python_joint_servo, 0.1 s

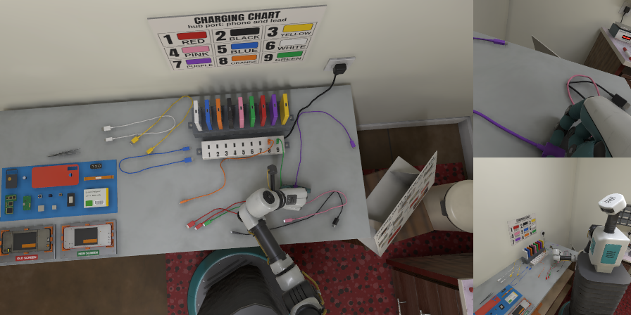R joints 2 9 84 -34 -100 134, 333 -427 817, 20 -27 -94, -65 -75 8, 4, tips 18 34 105, 19 60 108, 7 45 63, -10 43 56, -22 42 50. Torso joints 430. Base. Camera 346 -205 2091, 15 -8 -99, -54 -84 -1
arm.servo_j([0.032, 0.150, 1.460, -0.600, -1.740, 2.333])
arm.gripper.move(0.004)
arm.move_thumb(0.018, 0.034, 0.105)
arm.move_index(0.019, 0.060, 0.108)
arm.move_middle(0.007, 0.045, 0.063)
arm.move_ring(-0.010, 0.043, 0.056)
arm.move_little(-0.022, 0.042, 0.050)
torso.move(0.430)
base.move(0.000, 0.000, 0.000)

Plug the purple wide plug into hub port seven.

arm.servo_j([0.030, 0.149, 1.456, -0.604, -1.730, 2.342])
arm.gripper.move(0.000)
arm.move_thumb(0.018, 0.036, 0.104)
arm.move_index(0.019, 0.057, 0.107)
arm.move_middle(0.007, 0.045, 0.062)
arm.move_ring(-0.010, 0.043, 0.055)
arm.move_little(-0.021, 0.041, 0.051)
